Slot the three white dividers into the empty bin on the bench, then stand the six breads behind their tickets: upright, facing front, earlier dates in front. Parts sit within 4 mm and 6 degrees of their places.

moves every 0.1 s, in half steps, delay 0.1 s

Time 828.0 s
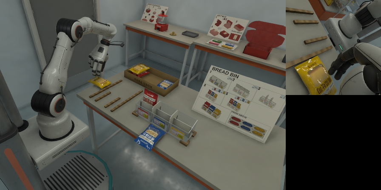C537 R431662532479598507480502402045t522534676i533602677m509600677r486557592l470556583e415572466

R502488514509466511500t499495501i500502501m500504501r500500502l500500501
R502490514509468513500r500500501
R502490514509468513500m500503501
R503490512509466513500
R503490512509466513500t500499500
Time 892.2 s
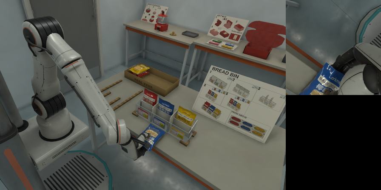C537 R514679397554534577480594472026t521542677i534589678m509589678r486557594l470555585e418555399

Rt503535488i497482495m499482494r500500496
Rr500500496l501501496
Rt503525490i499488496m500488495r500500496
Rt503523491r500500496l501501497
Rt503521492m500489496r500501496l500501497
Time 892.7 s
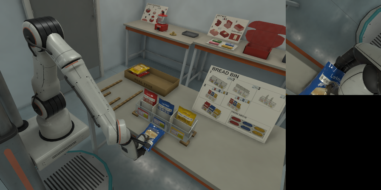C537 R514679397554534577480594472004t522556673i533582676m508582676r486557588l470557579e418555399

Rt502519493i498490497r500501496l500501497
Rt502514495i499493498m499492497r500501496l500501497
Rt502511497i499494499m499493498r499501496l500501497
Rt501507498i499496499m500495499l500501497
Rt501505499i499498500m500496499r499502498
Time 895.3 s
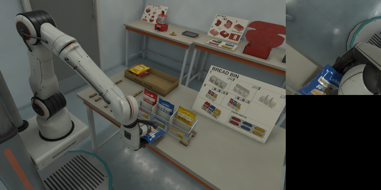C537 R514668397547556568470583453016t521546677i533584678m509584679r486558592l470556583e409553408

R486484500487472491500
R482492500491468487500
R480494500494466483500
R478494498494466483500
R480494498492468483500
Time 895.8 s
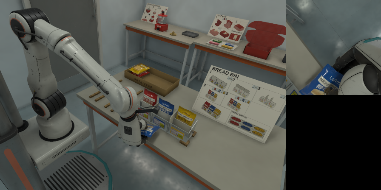C537 R510664398534561572491578438016t521546677i533584678m509584679r486558592l470556583e403552410

R482494500492468483500
R482492502492468483500
R486490502492468483500
R489486505492468483500
R493484509490468483500
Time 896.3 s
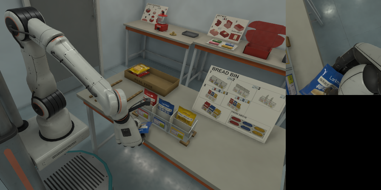C537 R504662398521562576524572435016t521546677i533584678m509584679r486558592l470556583e398552412

R497480512490470483500
R502476514492470483500
R504472515492468483500
R506470517490468483500
R508468519492468481500
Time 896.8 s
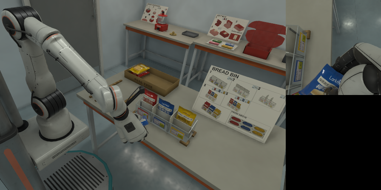C537 R503657401508567574554560441016t521546677i533584678m509584679r486558592l470556583e394552414

R508470519492468481500
R508470517492470483500
R510468519492470483500
R510470519492470483500
R505484511495482489500
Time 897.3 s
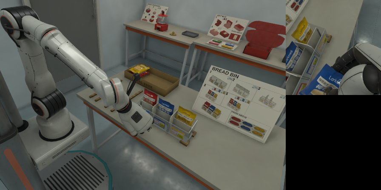C537 R505649406497573569578544456016t521546677i533584678m509584679r486558592l470556583e392552415

R502494504
hold
hold
R500498500502500498500
R500498500500498498500
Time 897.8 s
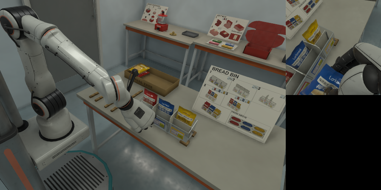C537 R506647407495575567584539462016t521546677i533584678m509584679r486558592l470556583e392552415

R505488507497488494500
R512476515494476485500
R516468520490470481500
R518468520490470481500
R520466522490470479500
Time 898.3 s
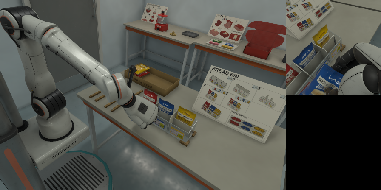C537 R508643409492578562592530474016t521546677i533584678m509584679r486558592l470556583e392552415

R520466522490470479500
R520466522490470479500
R520468522490470481500
R520468520490472481500
R522468520490472479500
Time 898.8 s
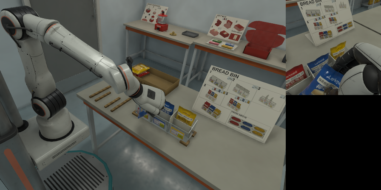C537 R513635415491586551600510501016t521546677i533584678m509584679r486558592l470556583e394552414

R522470522490470479500
R522472520490470479500
R522474518490472479500
R522472520490472479500
R524474519490472479500
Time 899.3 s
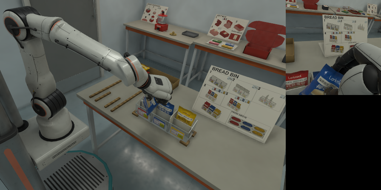C537 R520627420496592539595492529016t521546677i533584678m509584679r486558592l470556583e397552413

R524478517490472479500
R524478517490474479500
R524478517488474477500
R524478517488472477500
R524478517488472479500
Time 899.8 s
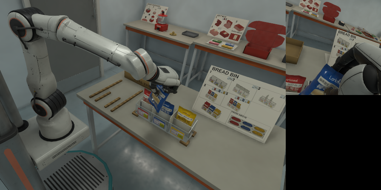C537 R527621424506596529581479554016t521546677i533584678m509584679r486558592l470556583e402552411

R525478515490474479500
R523480514490476481500
R517486512494480485500
R509490507497488490500
R504494502499494494500
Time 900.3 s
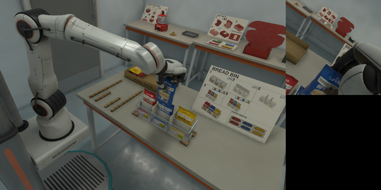C537 R534616427517596522561472574016t521546677i533584678m509584679r486558592l470556583e408553410

hold
hold
hold
R498524502500502498500
R498550504500502496500
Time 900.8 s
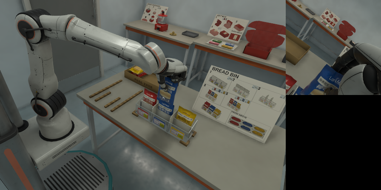C537 R535616428519596522558471576016t521546677i533584678m509584679r486558592l470556583e408553410

R498568504
R500572500500500498500
R500574500
R498576500
R496576500
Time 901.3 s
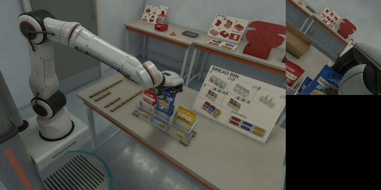C537 R535633428521595522558470576016t521546677i533584678m509584679r486558592l470556583e411553409

R498574500
R498566500
R498560500
R498542500
R498526500
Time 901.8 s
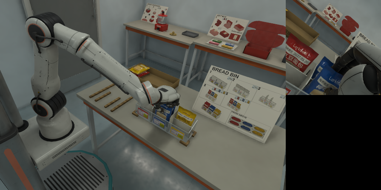C537 R535653428521595522558470576016t521546677i533584678m509584679r486558592l470556583e418554407

R498510500
hold
hold
hold
Rt500503499i500499500m500499499
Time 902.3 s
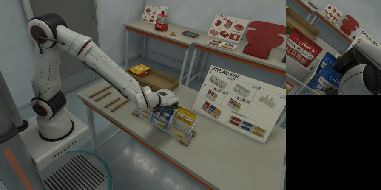C537 R535656428521595522558469576016t521546677i533584678m509584679r486558592l470556583e419555407

Rt500500499i500503500m500503499
Rt500493500i500510500m500510500r500500501l500499501
Rt500489500i500514500m499514500r500500502
Rt500489500i500512500m499512500l500500501
Rm500510500
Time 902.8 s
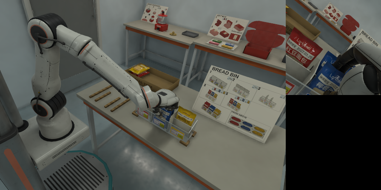C537 R535656428521595522558470576036t521538677i533595678m509594678r486557593l470555584e419555407

Rt500498500m500507500
Rm500506500
Ri501502500
hold
hold
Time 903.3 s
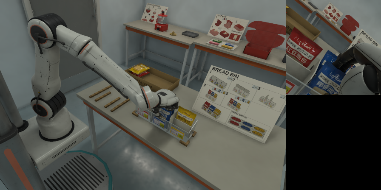C537 R535656428522595522558469576045t521534677i534599678m509601677r486558594l470556584e419555407

R498500502i500502500m500502501
R498498500m501501501
R496494498
R496486498
R496474500m500501501
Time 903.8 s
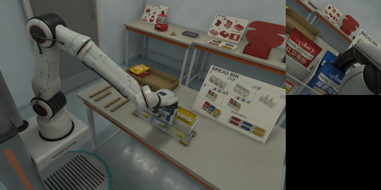C537 R534655427522595522558469576045t521534677i534600678m509601678r486558594l470556584e419555407

R498460500i500499500m500500501
R500444500
R500434500m500498500
R498434502
R500442500m500499499
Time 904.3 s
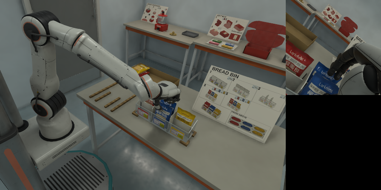C537 R534642427522595522558470576045t521534677i534599678m509600679r486558594l470556584e413553408

R500466500
hold
hold
hold
hold
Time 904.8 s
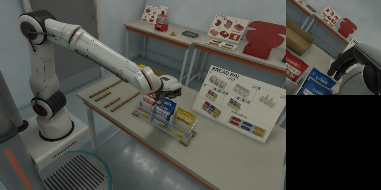C537 R534636427521595522558470576044t521534677i534599678m509600678r486558594l470556584e411553409

R498480502t500497500i500502500m500502500
R498460502t500492500i500508500m500508500
R498450500t500487500i500513500m500513500
R500456500t500484500i500516500m500516500
R500472500t500483500i500517500m500517500
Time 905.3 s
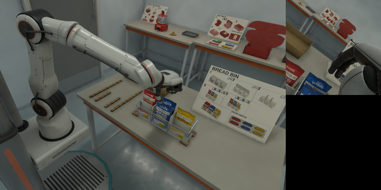C537 R534629427522595522558470576065t521524677i534610678m509610678r486558594l470556584e409553410

Rt500483500i500517500m500516500
hold
hold
B501499500
B505492500
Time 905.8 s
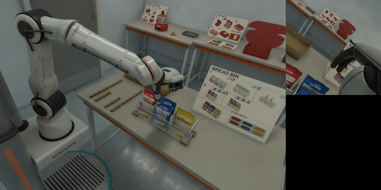C537 R534626427521595522558470576103t521504677i534629678m509629678r486558594l470556584e408553410

B512478500
B519465500
B523457500
B524457500
B520463501
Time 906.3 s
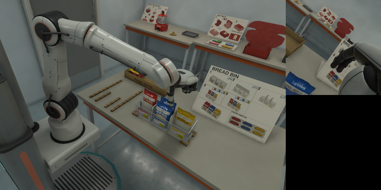C537 R552626424522595522558470576104t521504677i534629678m509629678r486558594l470556584e423553407

B514475501
B506489500
hold
hold
hold
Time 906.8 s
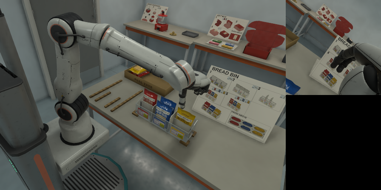C537 R561626423521595522558470576104t521504677i534629678m509629678r486558594l470556584e436553405

hold
hold
hold
R492488519499502506500
R486476541497506512500
